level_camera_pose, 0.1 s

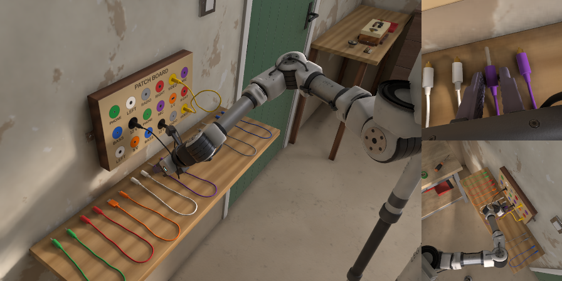R -127 752 836, -58 71 40, 57 -1 82, 20. Base. Camera 1608, 3 61 80, 100 -5 0
R468688459442571540557499582020 B500500500

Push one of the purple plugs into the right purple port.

R468688459442571540557499582000
